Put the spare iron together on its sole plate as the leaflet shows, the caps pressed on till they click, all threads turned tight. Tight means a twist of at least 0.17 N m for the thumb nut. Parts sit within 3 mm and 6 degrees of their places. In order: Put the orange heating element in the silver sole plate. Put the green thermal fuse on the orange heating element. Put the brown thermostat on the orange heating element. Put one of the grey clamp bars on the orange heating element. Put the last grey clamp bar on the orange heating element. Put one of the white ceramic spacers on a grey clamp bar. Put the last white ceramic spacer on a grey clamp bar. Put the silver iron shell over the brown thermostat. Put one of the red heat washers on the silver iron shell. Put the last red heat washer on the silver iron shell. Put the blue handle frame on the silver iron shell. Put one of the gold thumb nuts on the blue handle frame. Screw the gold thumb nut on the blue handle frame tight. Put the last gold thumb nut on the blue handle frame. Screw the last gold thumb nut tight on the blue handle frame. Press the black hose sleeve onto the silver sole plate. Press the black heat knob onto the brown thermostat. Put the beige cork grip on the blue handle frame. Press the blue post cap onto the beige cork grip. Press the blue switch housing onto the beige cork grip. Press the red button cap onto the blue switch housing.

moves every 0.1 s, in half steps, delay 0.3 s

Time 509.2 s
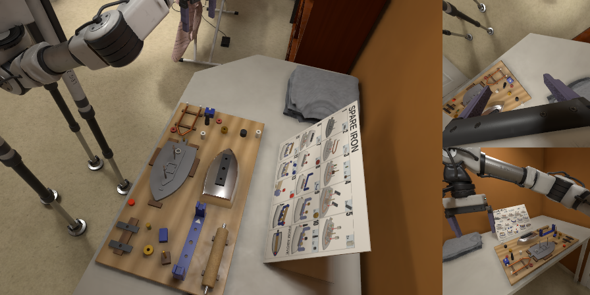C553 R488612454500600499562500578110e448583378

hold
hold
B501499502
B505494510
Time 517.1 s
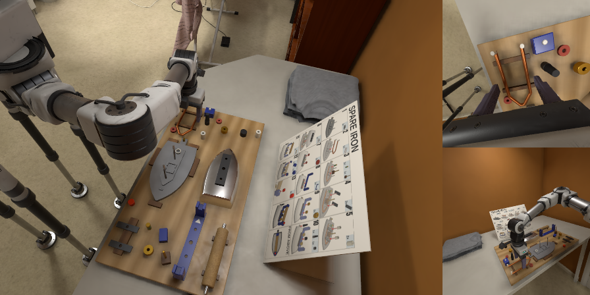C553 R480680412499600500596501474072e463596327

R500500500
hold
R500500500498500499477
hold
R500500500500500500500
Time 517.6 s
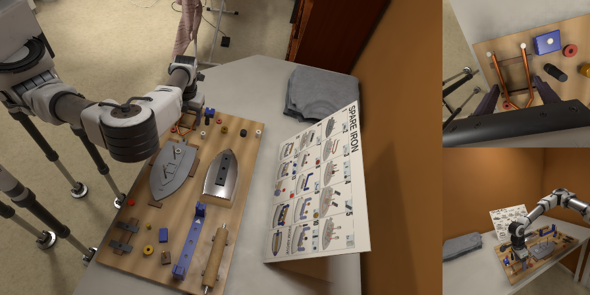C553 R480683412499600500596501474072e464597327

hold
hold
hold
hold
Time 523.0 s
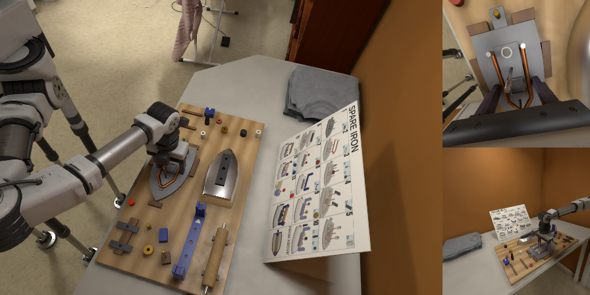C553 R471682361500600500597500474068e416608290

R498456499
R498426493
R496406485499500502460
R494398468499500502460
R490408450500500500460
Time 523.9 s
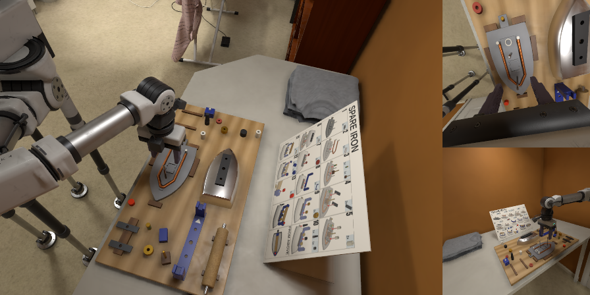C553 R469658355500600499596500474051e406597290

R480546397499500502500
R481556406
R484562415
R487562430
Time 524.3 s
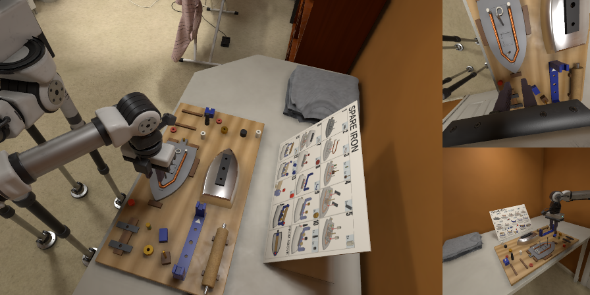C553 R465656335500600500596500474022e388601288

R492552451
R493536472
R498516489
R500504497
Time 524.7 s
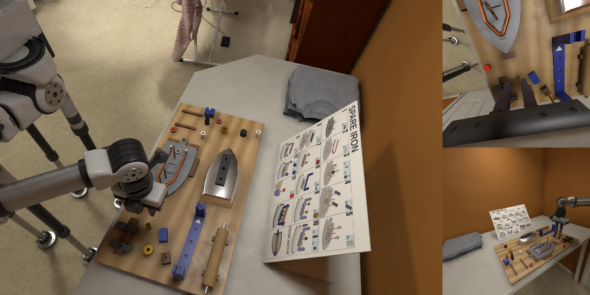C553 R462668317499600500597500474022e377609287

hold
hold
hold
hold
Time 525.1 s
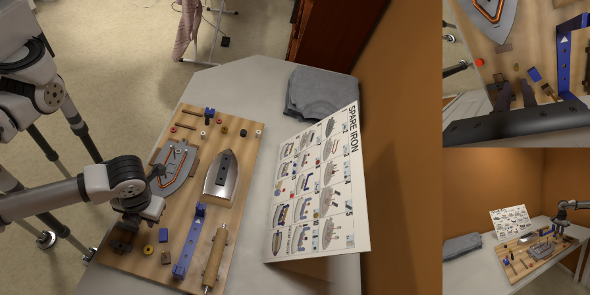C553 R461672314500600500597500474022e375611287

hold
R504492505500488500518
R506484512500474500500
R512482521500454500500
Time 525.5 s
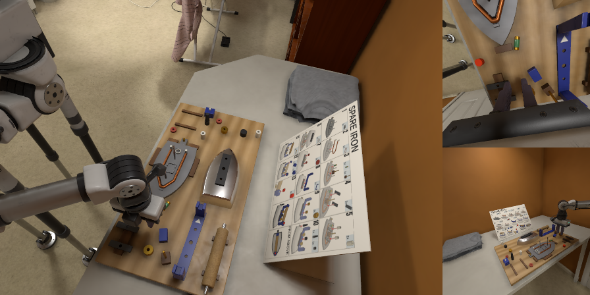C553 R461672314500600499597500474022e375611287

R516486529500438500500
R520490533500428500500
R521496536500424500500e536512495
R521502536499422502500e539514494
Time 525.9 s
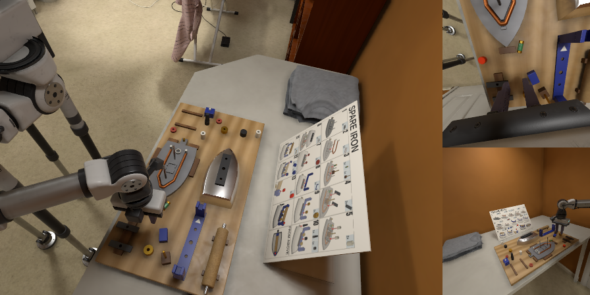C553 R462670316500600499600500491034e376610287

R521506536500424500500
R520512533500428500500
R517516530500434500500
R513524522500450500500
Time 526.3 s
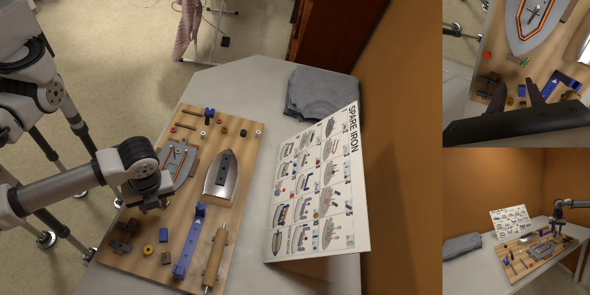C553 R466669323500600499591501542040e384612286

R508524513500468500500
R502518507500484500500
R500506503
hold
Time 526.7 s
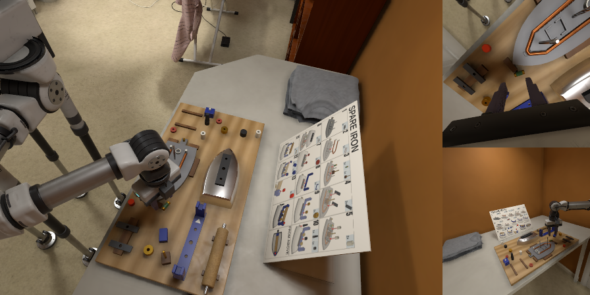C553 R470672329500600499563501578040e390614286

hold
hold
R503510500502500501500
R504522501502498501500
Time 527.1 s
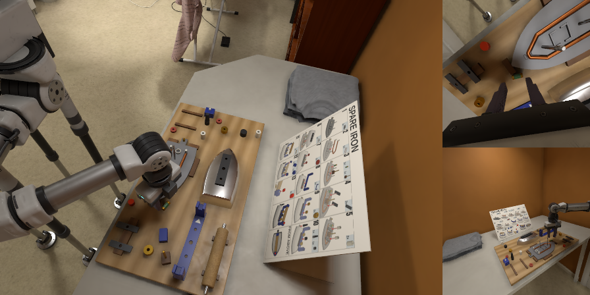C553 R470674330500600499557501582040e391616286

R506538502500494500500
R505546504500494500500
R503542502
R502528501
R500514500
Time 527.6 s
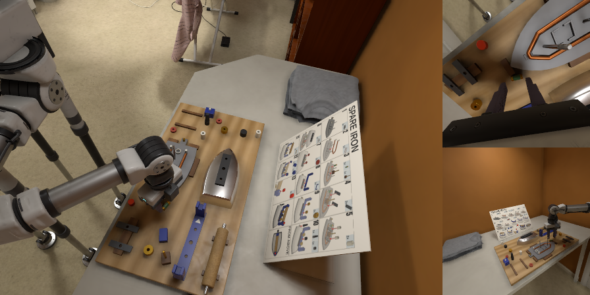C553 R471678330499600500555500583040e392618286

hold
hold
hold
R500500500500500500478
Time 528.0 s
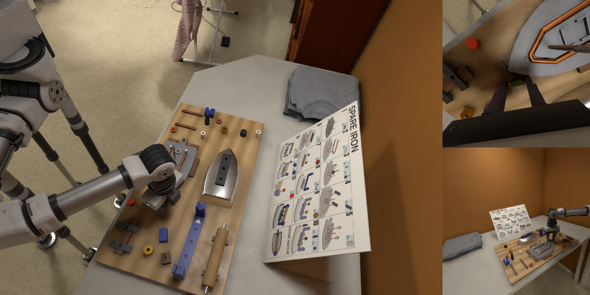C553 R471685330499600500554500584040e393621286

hold
hold
hold
hold
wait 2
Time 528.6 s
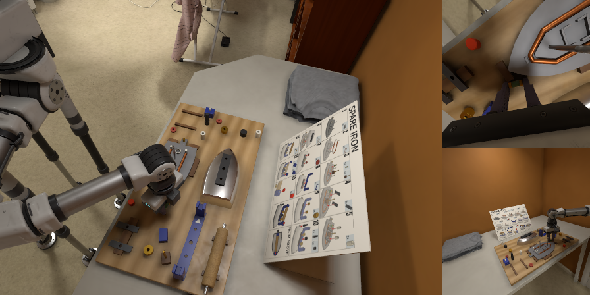C553 R471685330499600500554500584027e393621286

hold
R502484501
R505466506
R520456533
R537460560e572484507
R550468583e598490513
R554478591
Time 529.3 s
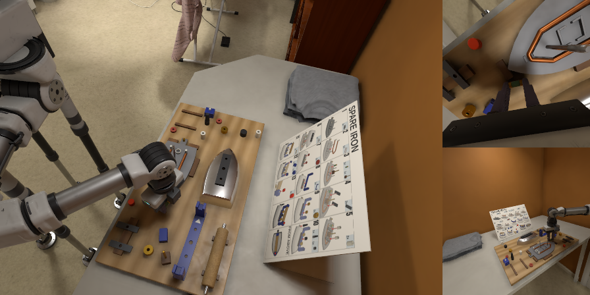C553 R472682331500600500554500584027e393619286

R556484595
R558486593
R558490593
R558492593
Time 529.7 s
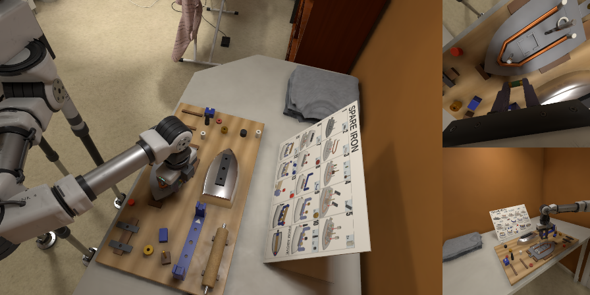C553 R481675345499600500554501584027e411616288

R558494593
R558498593
R558500593e589506564
R555502594
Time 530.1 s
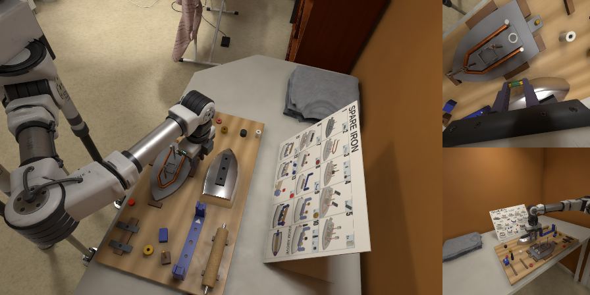C553 R493673364499600499554501584027e433614296

R555506594
R558510593
R558512593
R554516591
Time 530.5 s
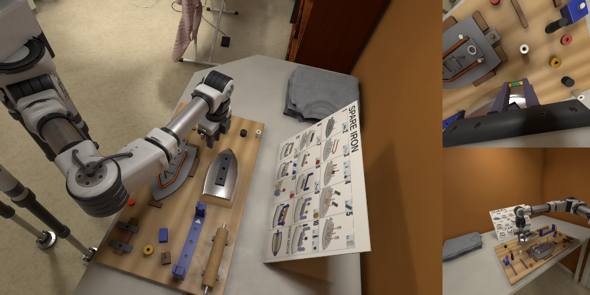C553 R504672383499600499554501584027e452614310

R551524586
R546530575
R533534550
R518532526
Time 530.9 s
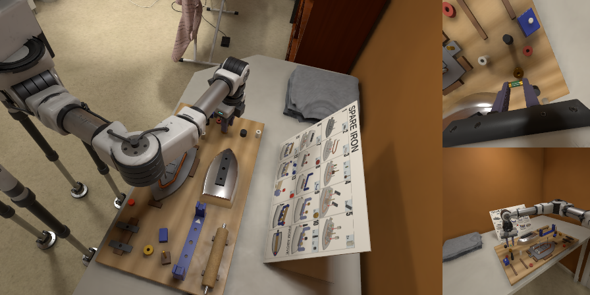C553 R516675402499600499554501584027e467615327

R507520508
R503508502502500501500
R500500500
hold
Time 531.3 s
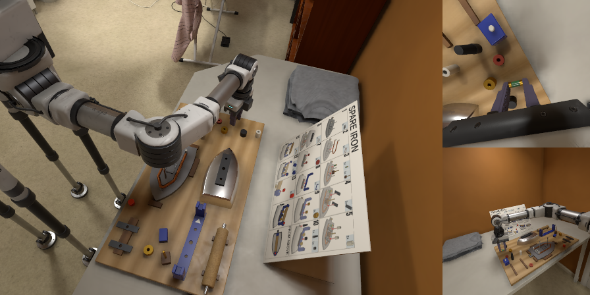C553 R523681413500600499554501584027e473618338

hold
hold
hold
R501502498
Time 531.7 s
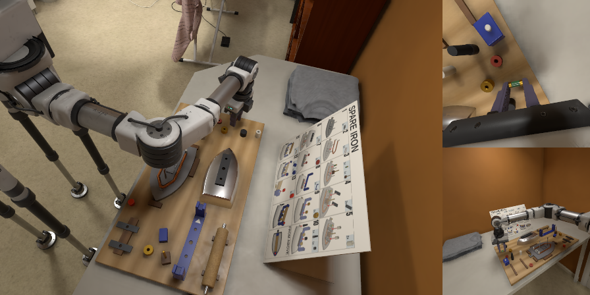C553 R523682414499600500554501584027e473619339

R501506498
R502510497
R502510497
R502510497
R501510498
R500508500
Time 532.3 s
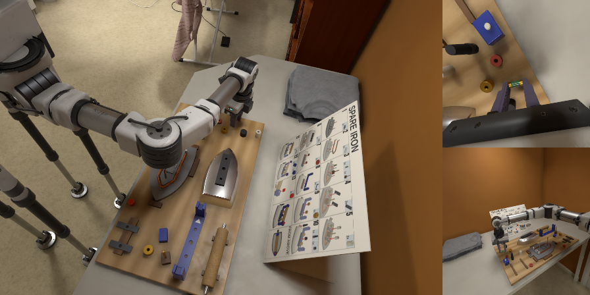C553 R523683413499600500554501584027e473619338

hold
R500500500
hold
hold
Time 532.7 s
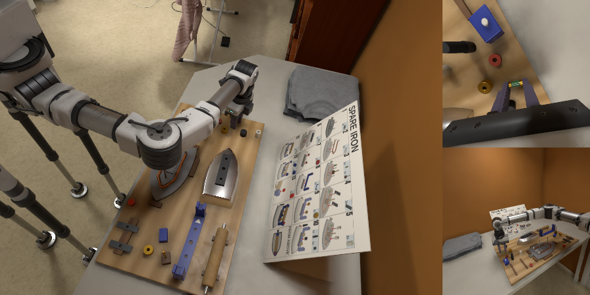C553 R524685413499600500554501584027e473620338

hold
hold
hold
R499500502500500500510
R499500502500500500509
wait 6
R500482500
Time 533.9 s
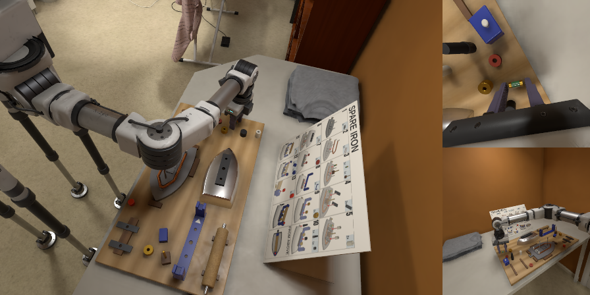C553 R524685413499600500554501584036e473620338

R500466500497502500500
R500452500492516504500
R498452499485534506490
R499462502480544510500
R499474502476548509500
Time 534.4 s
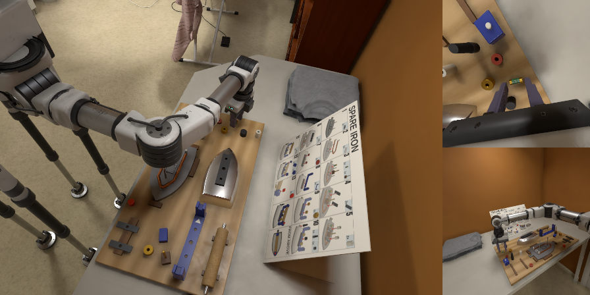C553 R524681413499600499555502583036e473618339

R499482502475548506500
R497486500474548505500
R497490500472546504500e511470556
R499492502472546501500e508460559
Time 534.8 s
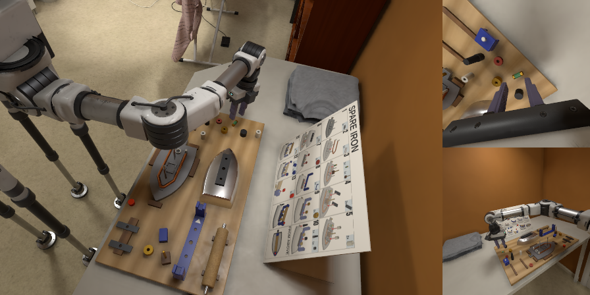C553 R523673413490599486578516561029e476612346

R499492502471544498500e506458559
R499492502471544498500e504472558
R499494502470544497500e504482561
R499496502468544496500e500482563
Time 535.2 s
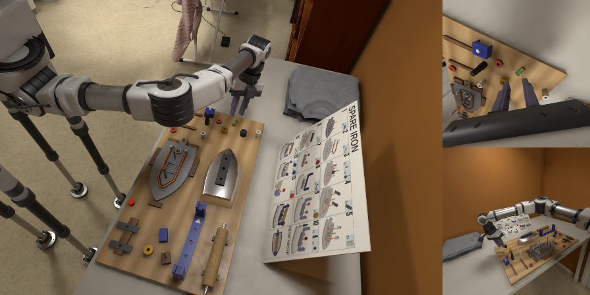C553 R523671413482594472592526528026e478606357

R499498502466542495500
R500498500466540492500
R500500500464540491500
R500502500464538488500
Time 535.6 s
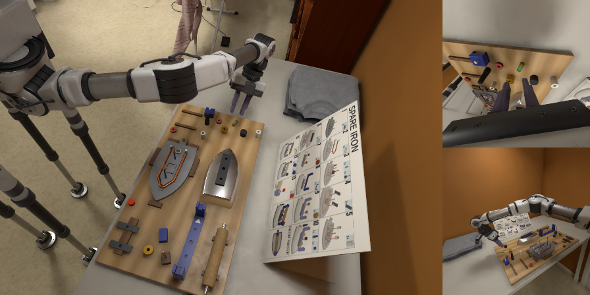C553 R523670413473587459596526492026e479601370

R498504503464534488500
R499508502467530488500e496510562
R499510502474524491500e494504555
R502510501483516492500e493502540
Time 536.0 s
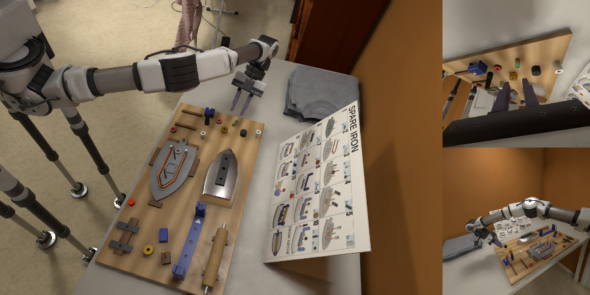C553 R523670414466577447591513461026e480604382

Re498502523
hold
R500500500500500500500
hold
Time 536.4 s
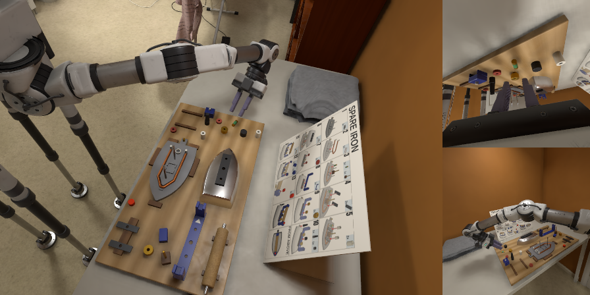C553 R523672414461570440584500446026e479606392

hold
R500506500
R500514497
R501526496
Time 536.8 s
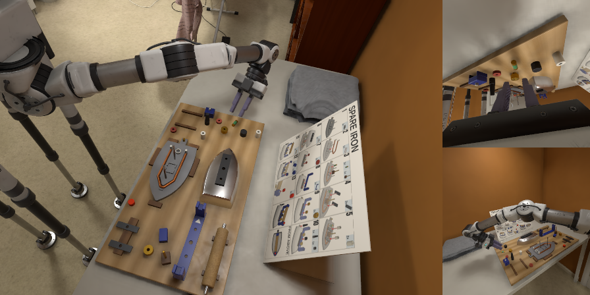C553 R523672414461570440584500446026e478606393

R500534493498500499500
R501536496
R500536497
R500528500
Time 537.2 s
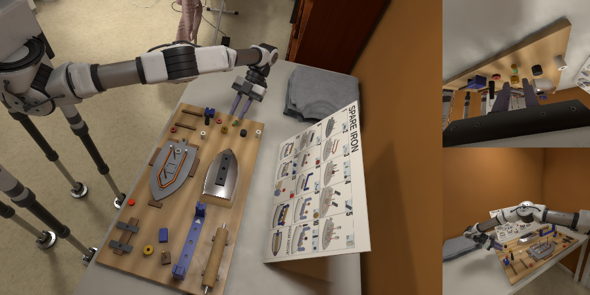C553 R523675413461570440584500446026e479607393

R500518500
R502508501
R500504500
hold
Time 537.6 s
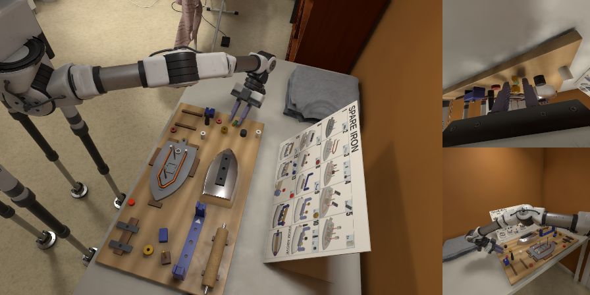C553 R523682413462570440584499446026e479611394

R500500500
R500498500500500500474
hold
R500500500
hold
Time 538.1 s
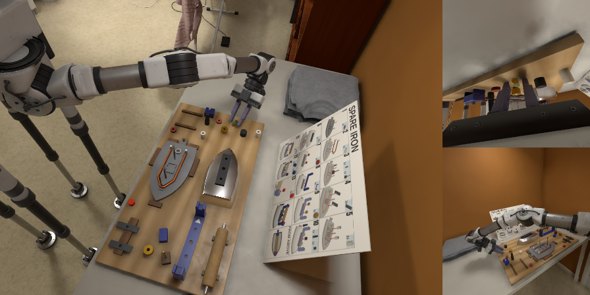C553 R523683413462570440584499446026e479612394

hold
hold
hold
hold
hold
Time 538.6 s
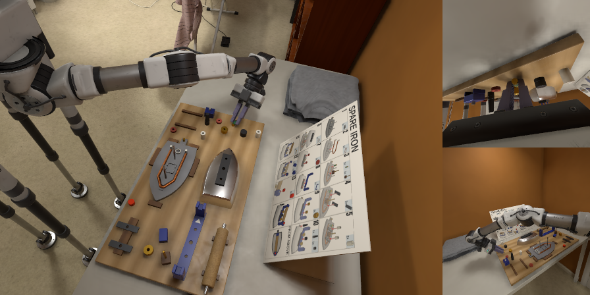C553 R523683413462570440584499446011e479612394

hold
R500482500
R498464499503500500500
R498450496510500493500
R496450495521500486500
R498464496533500480500
R500480500542500474500
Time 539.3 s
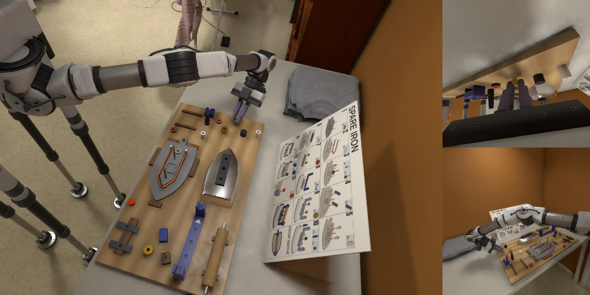C553 R523679413462570440584500446011e479610393

R500492503546502472500e485450384
R502492504547502470500e481468376
R502494504549500472500e479492372
R505494504547500470500
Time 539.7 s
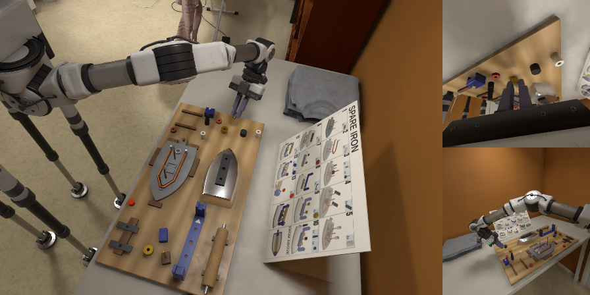C553 R522672412473585456584499446011e478595376

R505496504547500470500e465502384
R505496504547500470500
R502496504547500470500
R502498504547500470500
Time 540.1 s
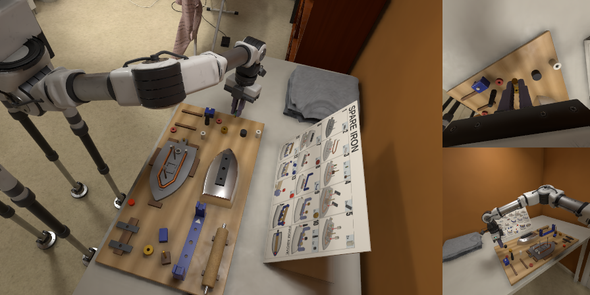C553 R523671413492599487584499446011e473590352

R502498504547498470500
R503500502547498470500
R504502501547500470500
R503504500547500470500
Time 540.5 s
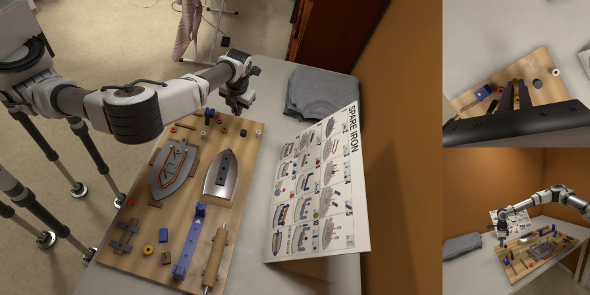C553 R523670414514597519584499446011e464592331

R500520497538500476500
R496538495528500483500
R496544495514500491500
R498540496
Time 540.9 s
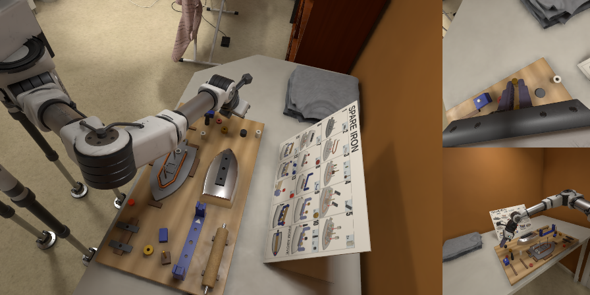C553 R524671414532581549584499446011e454602313

R498524499
hold
hold
hold
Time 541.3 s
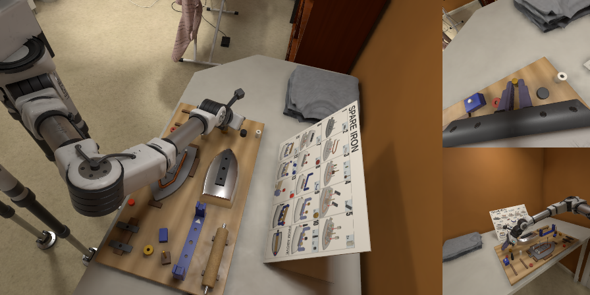C553 R523678414539571559584499446011e450612308

hold
R500502500
R500506500
R502508501
R502510501
R502510501
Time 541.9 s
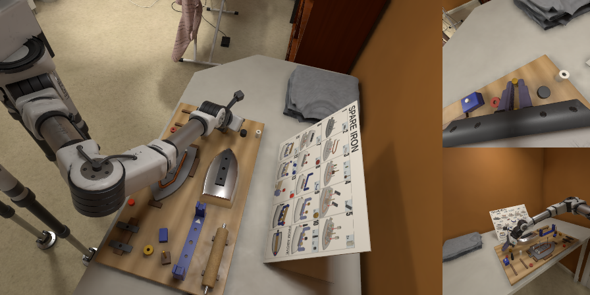C553 R523679414538571559584499446011e450613308

R501508498
R501506498
hold
hold
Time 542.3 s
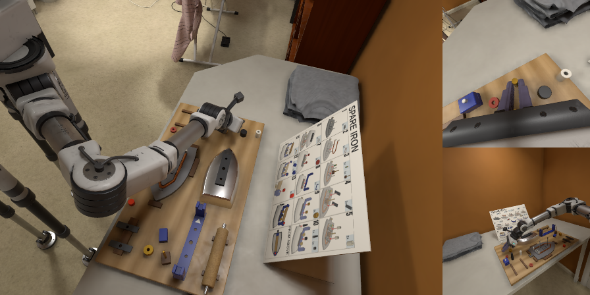C553 R523681414538571559584499446011e450614308

hold
R500500500500500500513
hold
hold
hold
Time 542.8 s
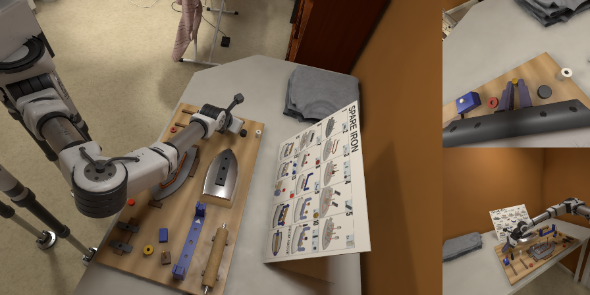C553 R523682414538571559584499446011e450614308

hold
hold
R500490500
R500472500
R500462500492498504500
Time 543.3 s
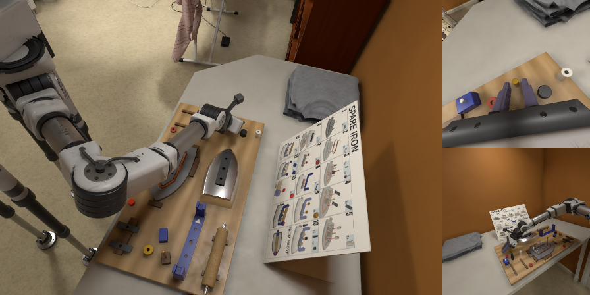C553 R523682414538571559584499446024e450614308

R499466502476498515500
R501474506463498522500
R501484506455498526500
R499490504454498528500
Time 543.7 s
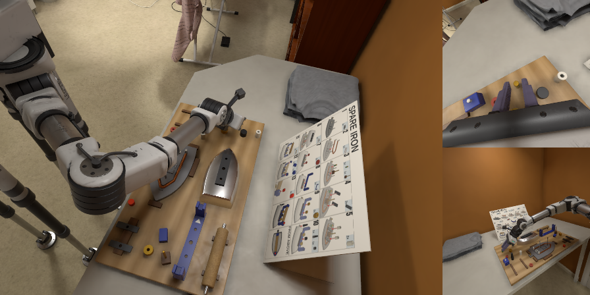C553 R523677413537574556584499446024e450611308

R499494502454498528500
R499494502454498528500
R499494502457498528500
R499496502463498522500
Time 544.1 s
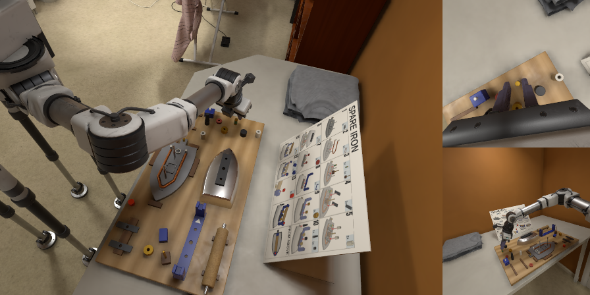C553 R523674414520593531585499448024e460598322

R498498499474498515500
R498498499486498509500
R500498500494500505500
R500500500
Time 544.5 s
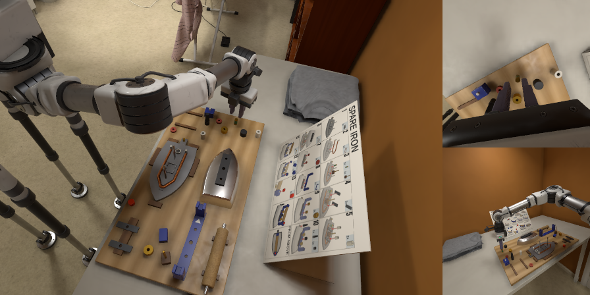C553 R523673414503600504586499449024e469592339

hold
hold
hold
R501510498
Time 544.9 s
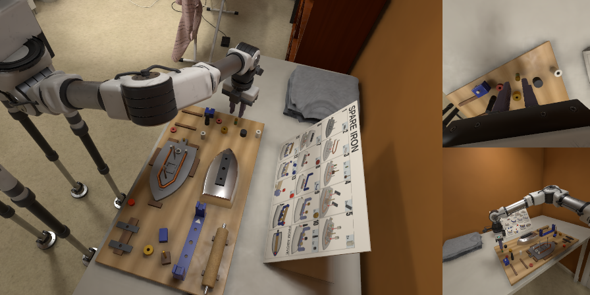C553 R523672414500600499586500450024e471592344

R501520498
R504536498
R504542498
R501538498
R500526500
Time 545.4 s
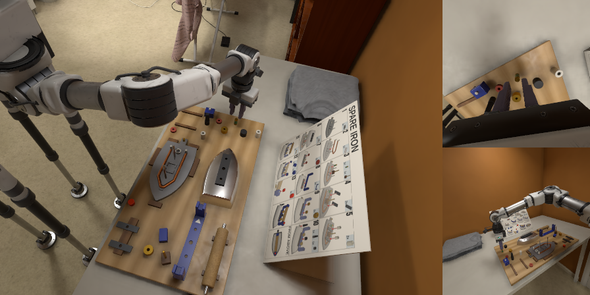C553 R523674414500600499586500450024e471593344

hold
hold
R500500500
hold
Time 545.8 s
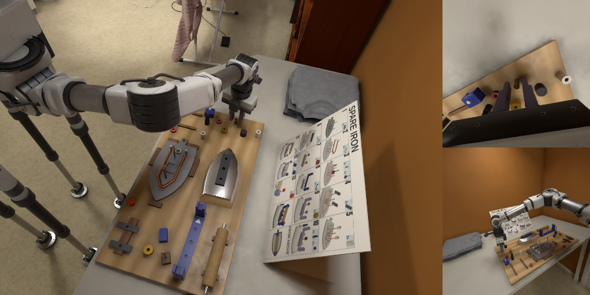C553 R524681414500600499586500450024e472596344

R500500500500500500476
hold
hold
hold
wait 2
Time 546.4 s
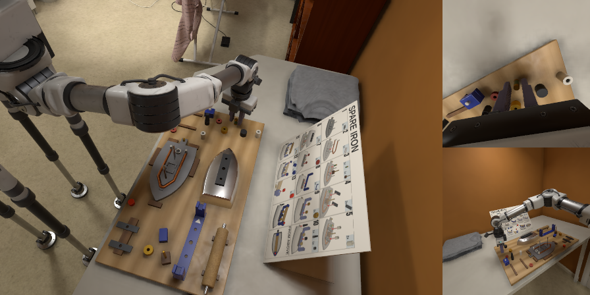C553 R524682414500600499586500450016e472597344

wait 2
R498484499
R492468494
R472452477500496500500
R447450460500492500500e463470442
R430456447500490500500e454486421
